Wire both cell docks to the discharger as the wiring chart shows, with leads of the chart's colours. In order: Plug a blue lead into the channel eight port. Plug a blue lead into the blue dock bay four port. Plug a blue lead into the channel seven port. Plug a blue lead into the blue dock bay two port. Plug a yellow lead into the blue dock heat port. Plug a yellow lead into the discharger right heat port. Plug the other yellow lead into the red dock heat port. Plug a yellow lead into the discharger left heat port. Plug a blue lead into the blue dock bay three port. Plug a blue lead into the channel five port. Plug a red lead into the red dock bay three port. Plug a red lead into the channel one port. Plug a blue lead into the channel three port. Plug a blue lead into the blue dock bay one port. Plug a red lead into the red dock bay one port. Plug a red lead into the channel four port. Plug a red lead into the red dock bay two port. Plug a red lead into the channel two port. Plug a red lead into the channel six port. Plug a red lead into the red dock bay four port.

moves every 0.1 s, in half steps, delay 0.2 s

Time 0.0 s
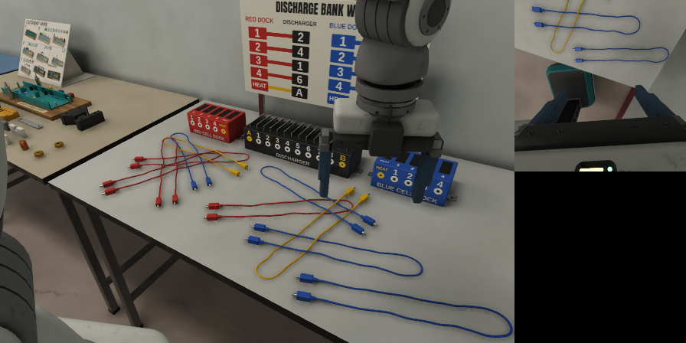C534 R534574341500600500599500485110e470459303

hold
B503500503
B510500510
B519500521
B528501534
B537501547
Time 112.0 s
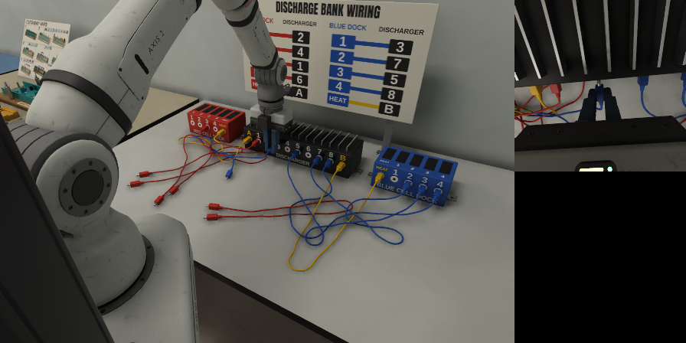C534 R504630466500600500584500445012e476503408

hold
hold
hold
hold
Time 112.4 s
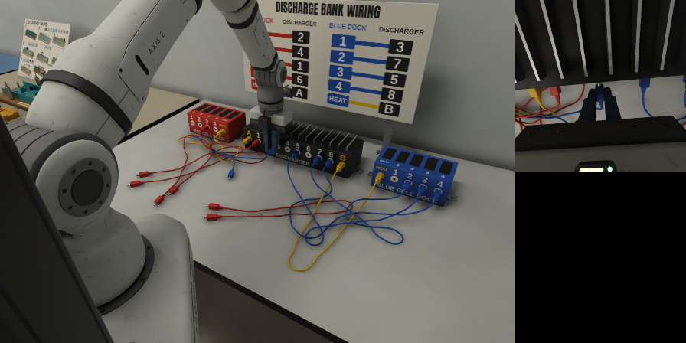C534 R504630466500600500584500445012e476503409

hold
hold
hold
R503500502
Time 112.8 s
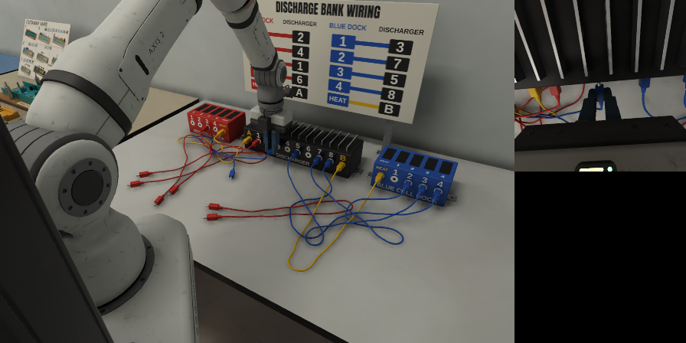C534 R504630466500600500584500445012e476503408

R506500506
R508500510
R509500512
R509500512
R511498516
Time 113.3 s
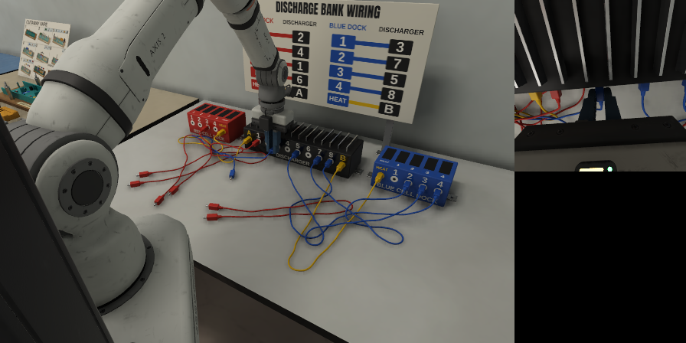C534 R505630468499600499584500445012e476505409

R513498517
R513500517
R511500516
hold
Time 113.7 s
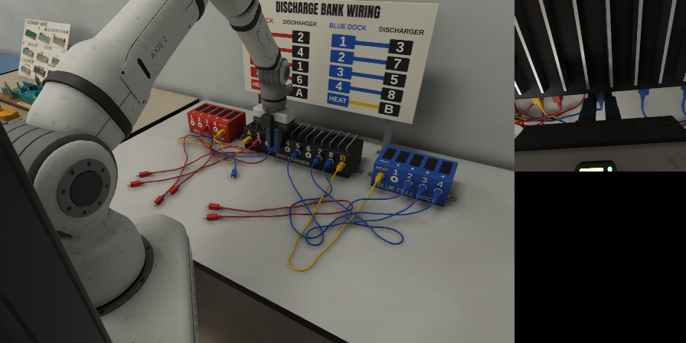C534 R506630469499600499584500445012e477507410

R502500504
R499498497
hold
R498498496
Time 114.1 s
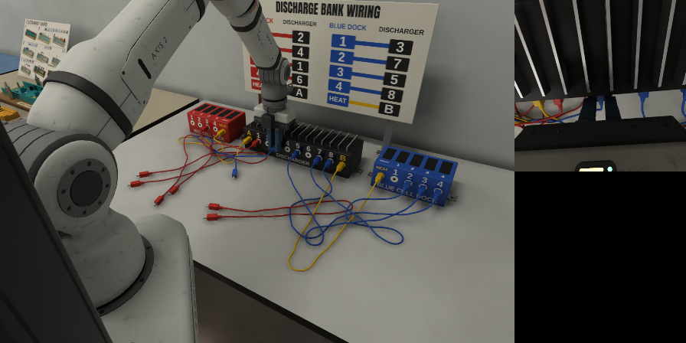C534 R506630470500600500584500445012e477506410

hold
hold
hold
hold
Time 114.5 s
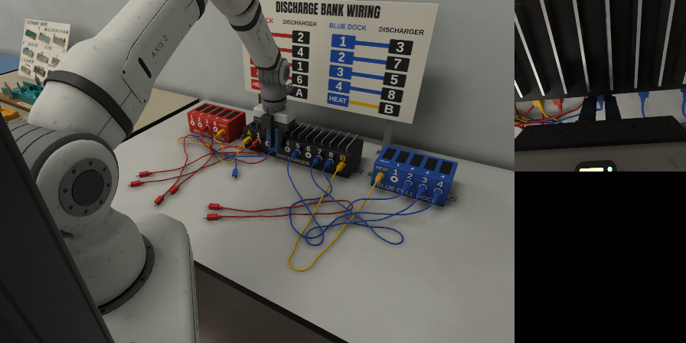C534 R506630470500600500584500445012e476506410

R498498496500500500514
hold
hold
hold
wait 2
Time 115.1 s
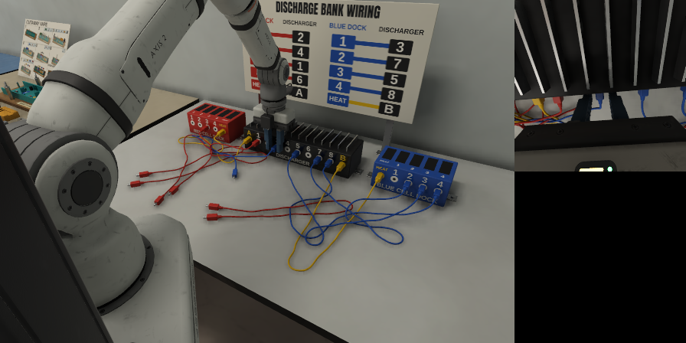C534 R506630469500600500584500445026e476505409

R499490497
R497470493
R487454487500510500500
R473452479500528500500
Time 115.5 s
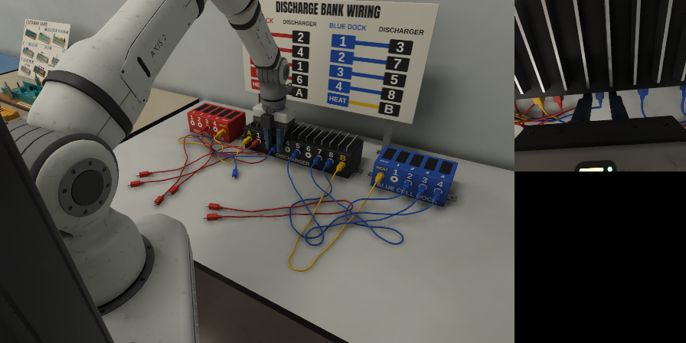C534 R506628469500600500584500445026e476504409

R462466474500556500500
R462486477498582499500
R466500479497600501500
R466506482499608502500
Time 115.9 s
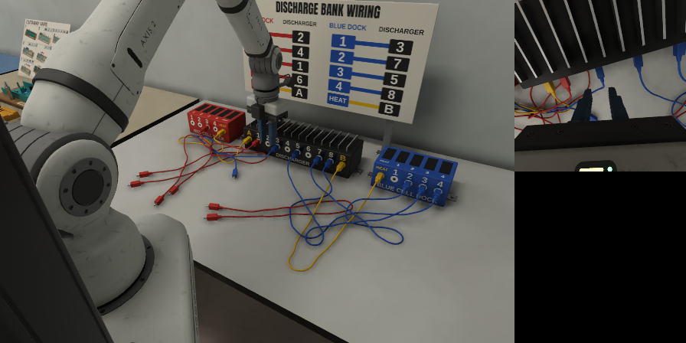C534 R499621464500600500560500420026e472495405

R466506482500610500500
R466506482500610500500
R466508482500608500500
R466508482500608500500
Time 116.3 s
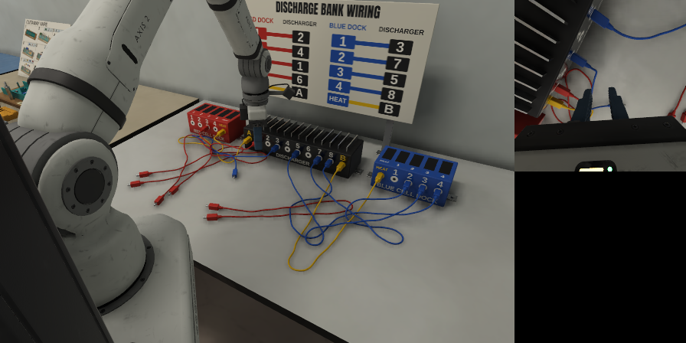C534 R492622461500600500488500401026e469493404

R466508482498608499500
R468506483500610500500
R467506480500610500500
R466506482500610500500
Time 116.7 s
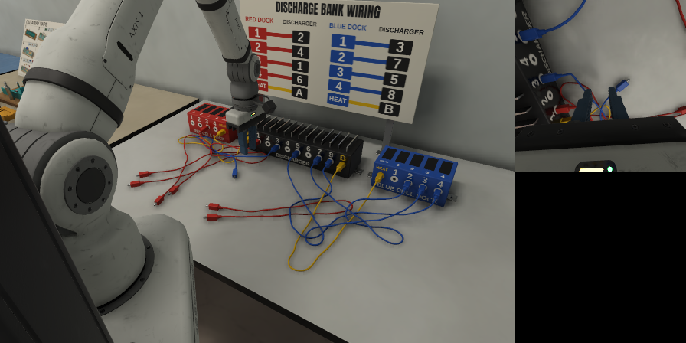C534 R486624457500600500423500437026e465491404

R465508481498596499500
R465508481500574500500
R473506483500548500500
R486502492
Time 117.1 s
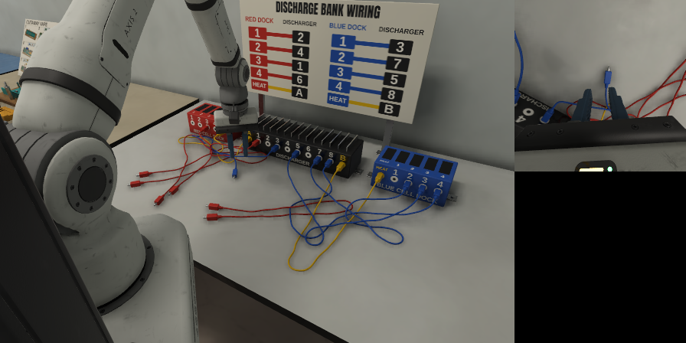C534 R479625453500600500400500498026e462489403

R497500498
R500500500500500500500
R500498500
hold
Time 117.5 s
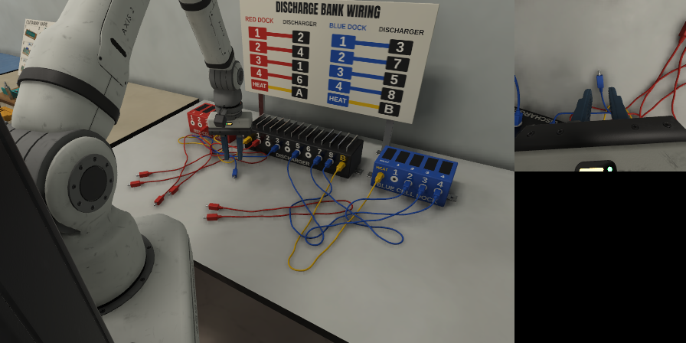C534 R477625452500600500400500508026e461488403

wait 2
R500514500
R500530500
R500548500
R500554500500498500500
R501546498
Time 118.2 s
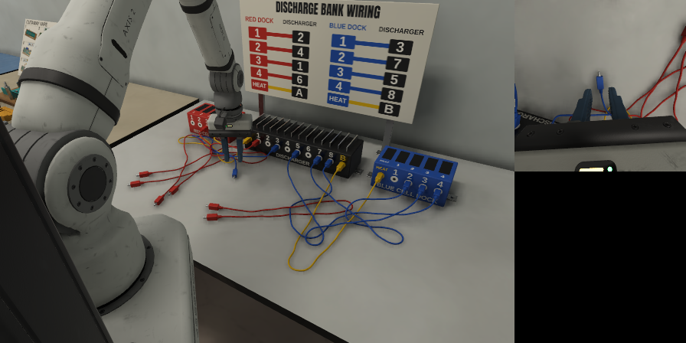C534 R477629452500600500400500507026e462492406

R500532500
R500516500
hold
hold
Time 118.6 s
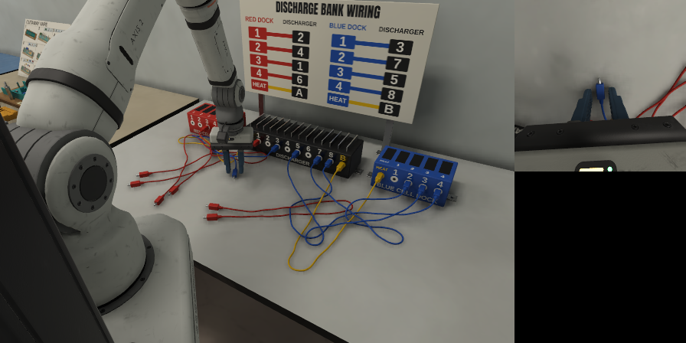C534 R477638452500600500400500507026e463497410

R501500498500500500474
hold
R500500500
hold
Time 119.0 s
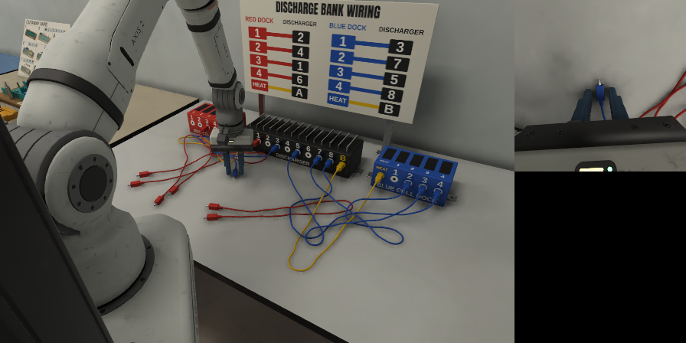C534 R477638452500600500400500507017e463497410

hold
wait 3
R507480497
R513458494500498500500
R528432489500490500500
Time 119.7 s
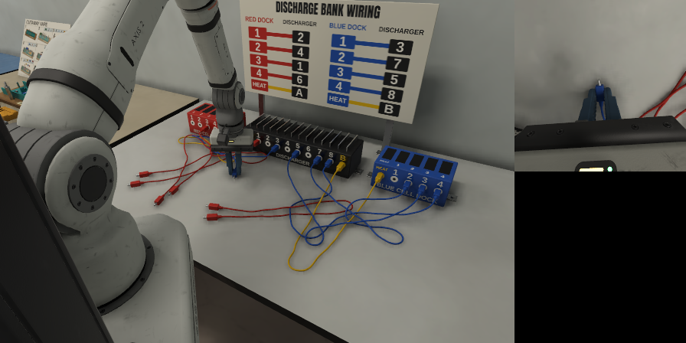C534 R477638452500600500400500507012e463496409

R545424480497476501500
R568436469497450501500
R587460457496428500500
R600482451496414500500
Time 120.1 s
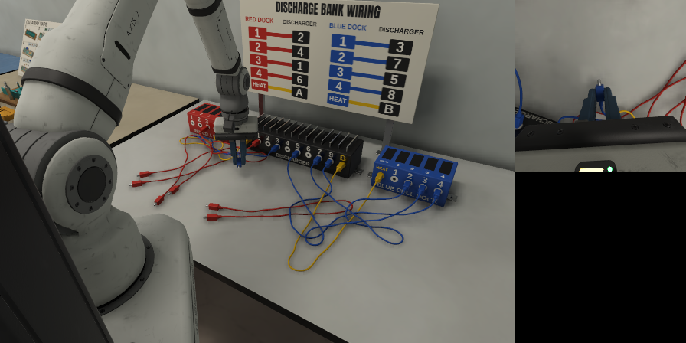C534 R484625450500600499400500495012e466487401

R604494451495408497500
R605500449496404495500
R604500448496404495500
R604500448498406496500
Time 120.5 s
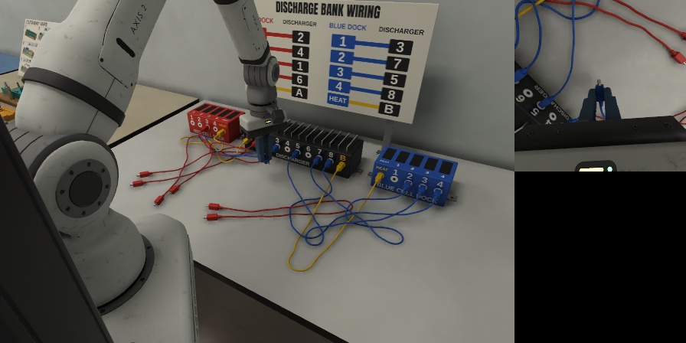C534 R504621440502600497421500439012e477486394

R604500451498406496500
R604500451499404495500
R603498453500404493500
R602498452501406494500
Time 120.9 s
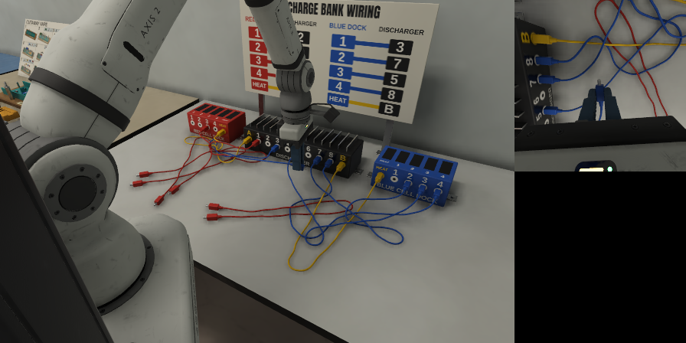C534 R525622430506600498476500403012e487487388

R603500453500406496500
R606500457501404494500
R606500464503406495500
R607500478503416495500
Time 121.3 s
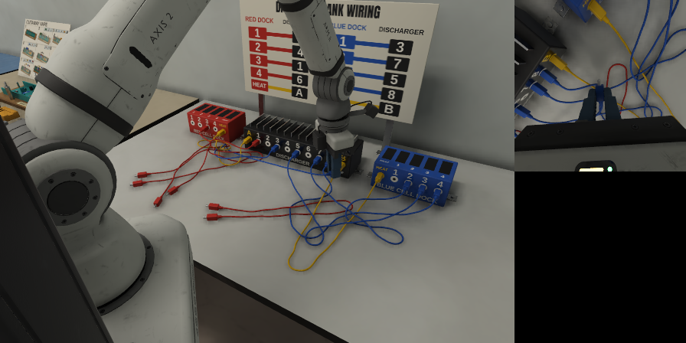C534 R546622420509599504540500408012e498490379

R606506491503432495500
R591520508502458497500
R572532516501480498500
R545538518
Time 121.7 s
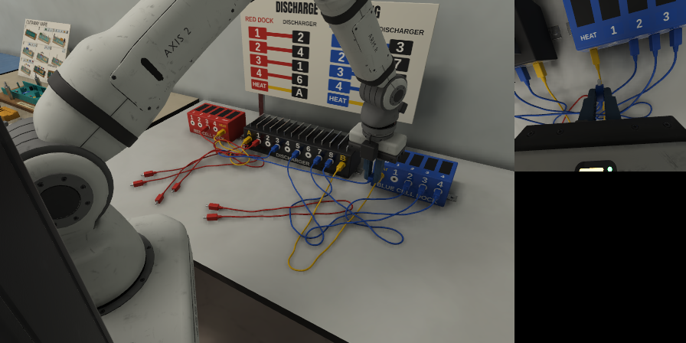C534 R567623417508599511581500442012e509499375

R522534513
R506522506
R501508503
R500500500
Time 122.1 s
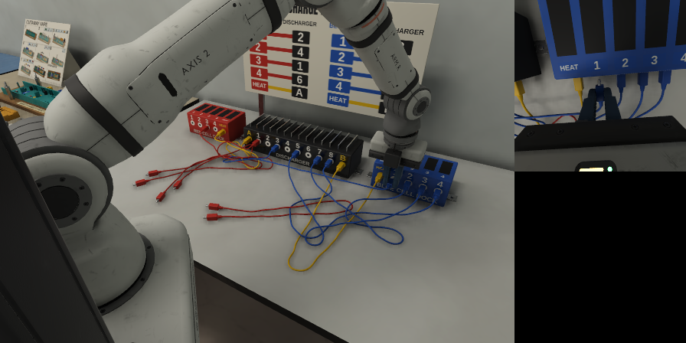C534 R575630420508599512584500446012e513507377

hold
hold
R503498502500498500500
R504498505
R506498509
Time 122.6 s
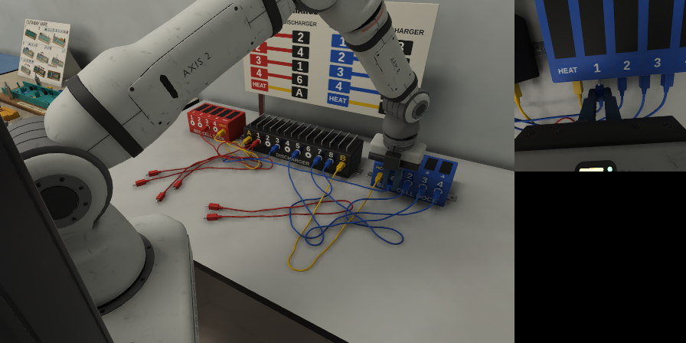C534 R575630420508599512584500446012e513507377

R509500512
R511500513
R511498516501498498500
R513498517
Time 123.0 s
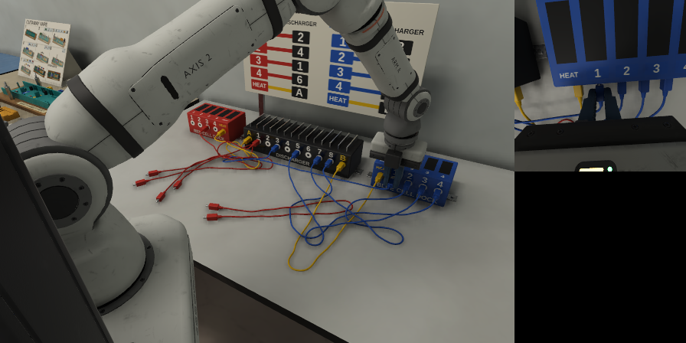C534 R576630421507599511584500446012e514509378

R512500519
R512500519
R507500511
R502500504
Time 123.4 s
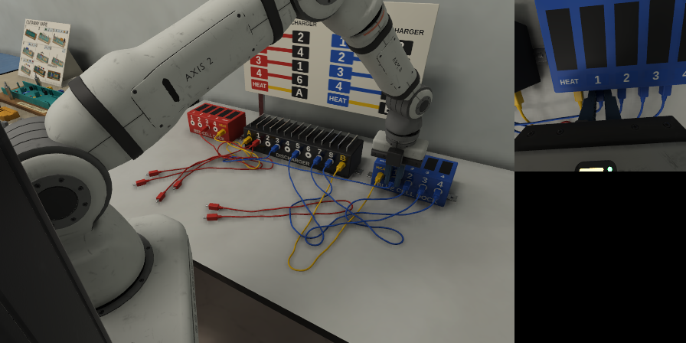C534 R578630423507599510585500447012e514511379

R498500499
hold
R499498497
hold
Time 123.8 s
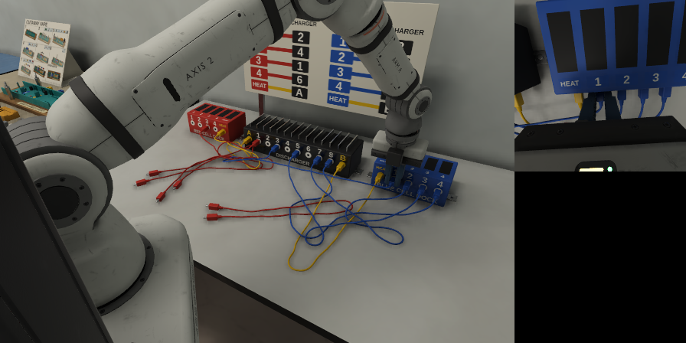C534 R578630423508599512585499447012e514510379

hold
R499498497500500500514
hold
hold
R498500499
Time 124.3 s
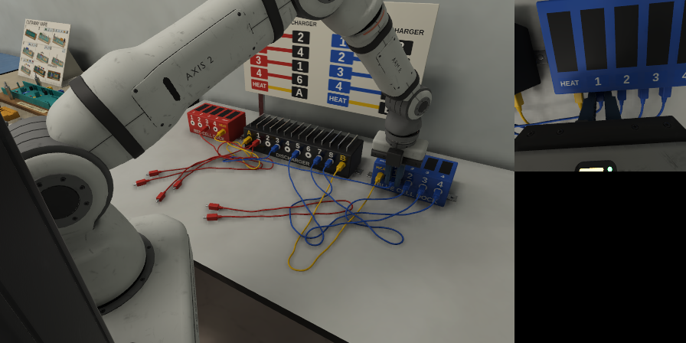C534 R578630423508599512585500447019e514509379

R497490498
R496472495
R484454492
R463448492500498500500
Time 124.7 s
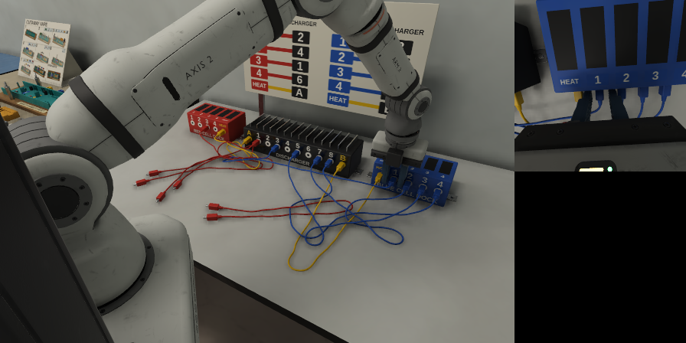C534 R577629422508599512585500447026e513507378

R434460497499486502500
R407482502499472502500
R391500506499452502500
R385504508499432502500
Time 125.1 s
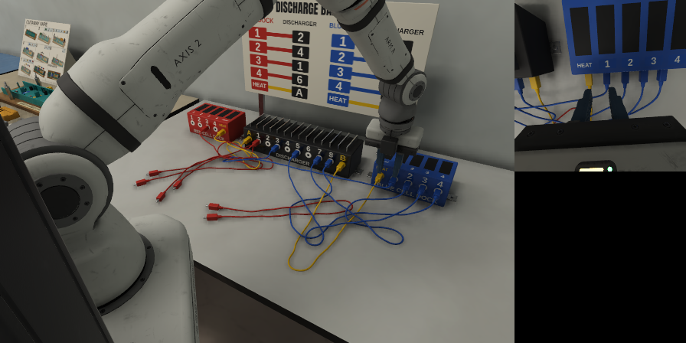C534 R568620421507599512588500452026e506496377

R384504507496418502500
R385506505496414502500
R384506507496412500500
R385504505497410501500
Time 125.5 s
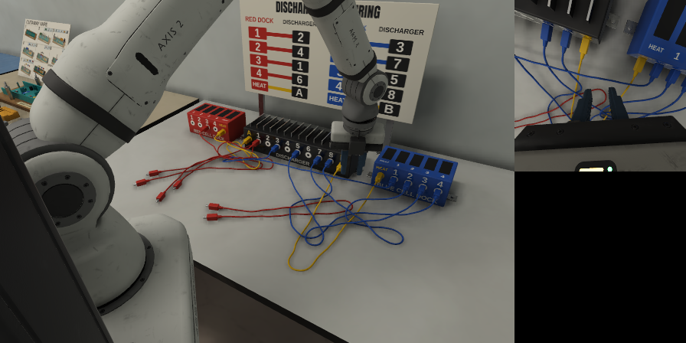C534 R545621423501599512600500498026e497489379

R385504505497410501500
R386504503496410500500
R386506506497410498500
R386504506499410497500
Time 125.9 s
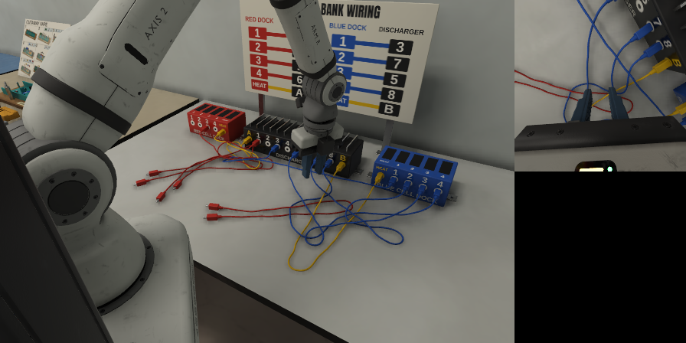C534 R518622424494600507577500564026e487484383

R387504504499412497500
R387504504499412497500
R387504504499410497500
R387506504499410497500
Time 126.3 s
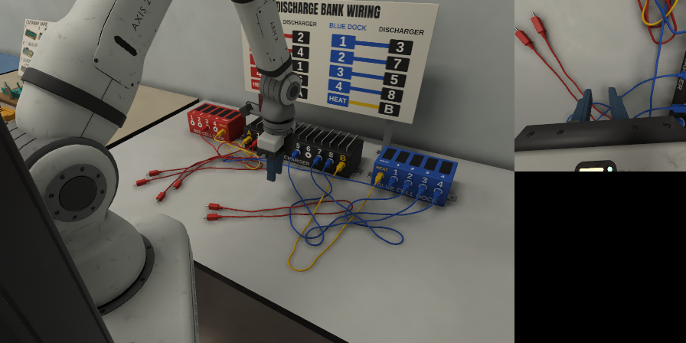C534 R498622424494600502532500595026e476480388

R389504505501412498500
R388504507501412498500
R388504507501412498500
R386504506502412497500
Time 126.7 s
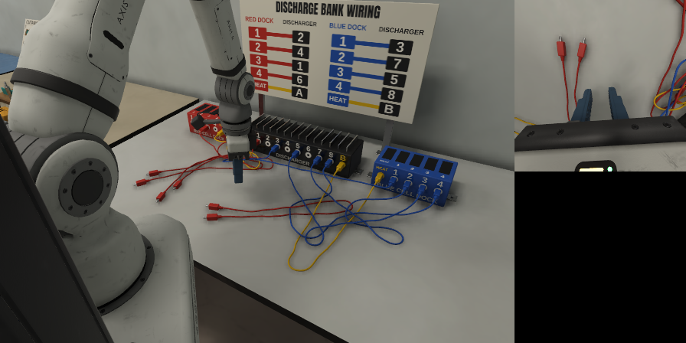C534 R476623426496600499470500595026e462478393

R387504504504414498500
R389504505503416499500
R391504506502428501500
R393504507502446501500
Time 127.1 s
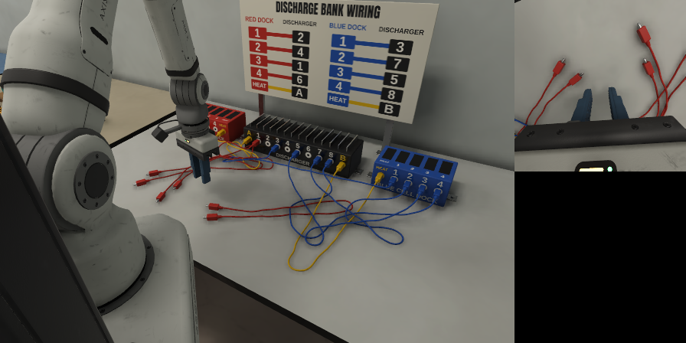C534 R453624427500600499420500560026e446478396

R407504507502466501500
R431502505502484501500
R458502503
hold
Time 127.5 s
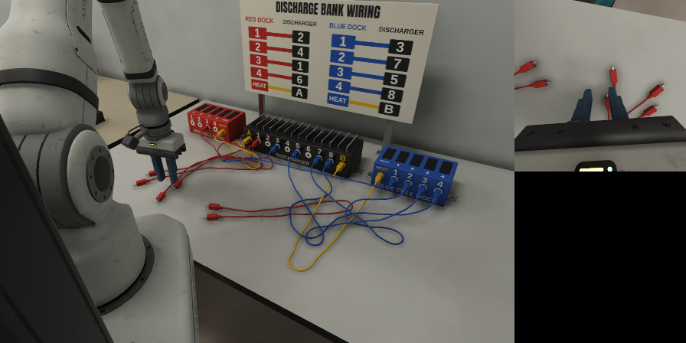C534 R433625428500600500404501529026e433478397

R495500501
hold
hold
R501514498500498500500
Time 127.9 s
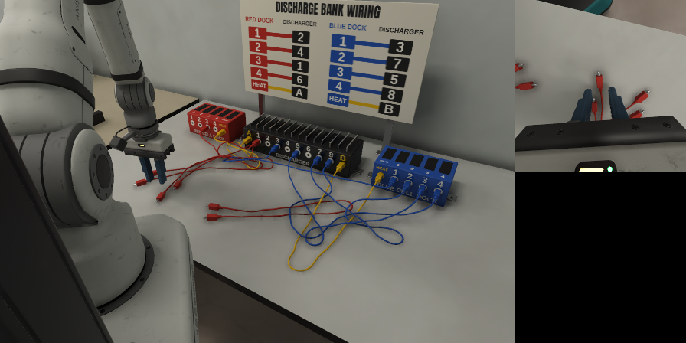C534 R429625428500600500404500529026e432478397

R503530499
R502548501500498500500
R502554501500498500500
R501548498
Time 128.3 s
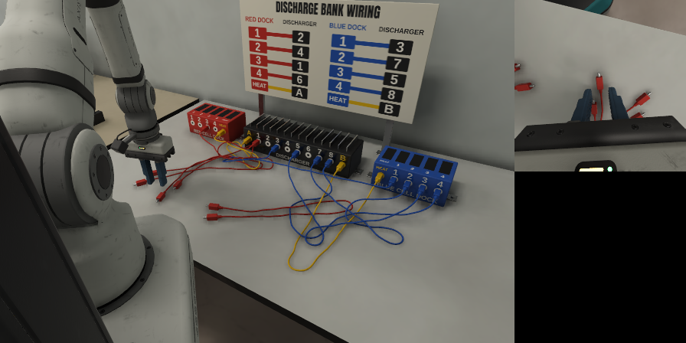C534 R429629428500600500404500528026e431482401

R500534500
R500516500
hold
R500500500
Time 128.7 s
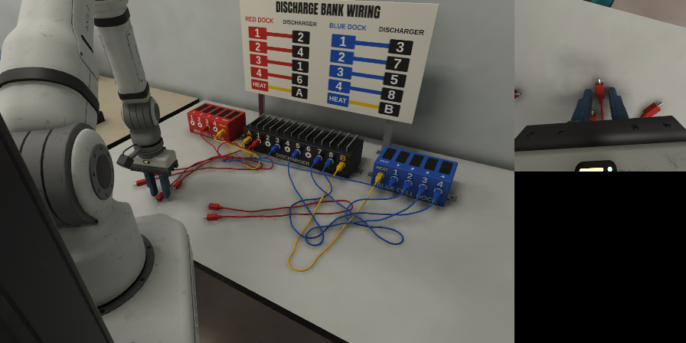C534 R429638428500600500404500527026e431488407

R500500500500500500474
hold
hold
hold
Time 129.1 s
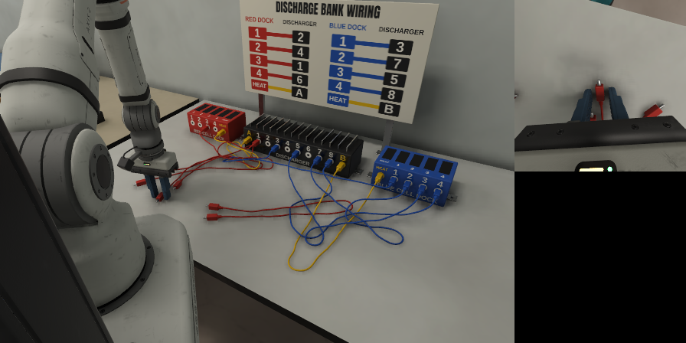C534 R429638428500600500404500527015e431488407

hold
hold
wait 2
R500478507
R501454514500504500500
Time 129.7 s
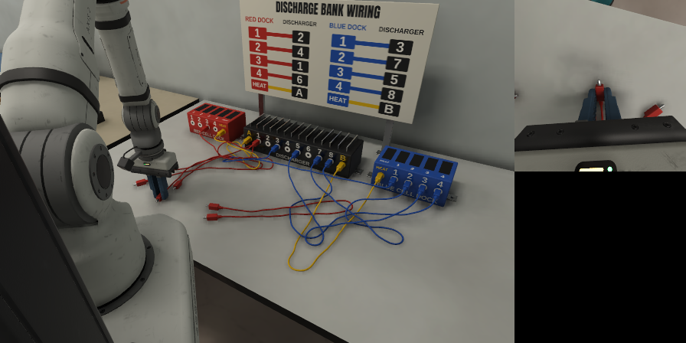C534 R429638428500600500404500527012e431488407

R502430532500526500500
R502422548500554500500
R500436566500582500500
R502462574500600500500
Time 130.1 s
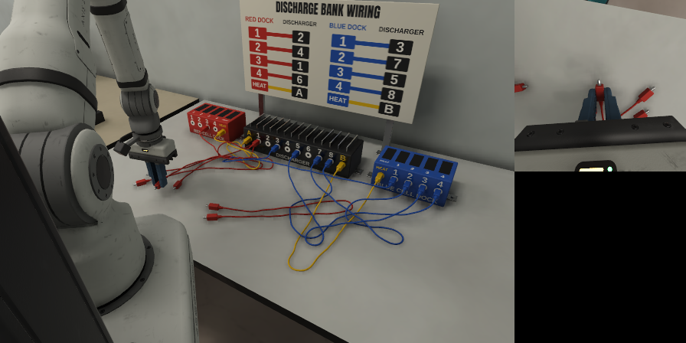C534 R430626434500600500410500544012e432481400

R503486579500610500500
R502496581500612500500
R501500583498614499500
R501500583498614499500
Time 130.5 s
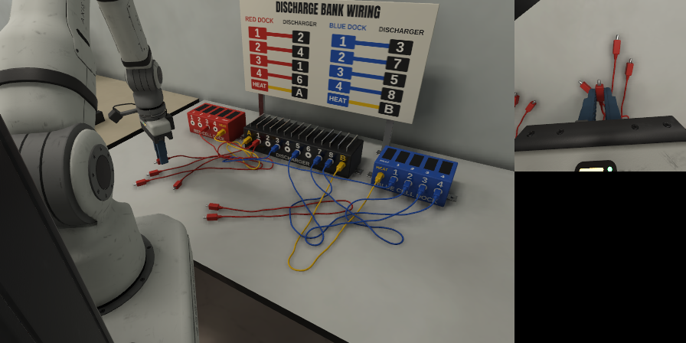C534 R430622450499600500463500593012e433482402

R501500583501612498500
R502500581501612498500
R502500581501612498500
R501500583500614500500
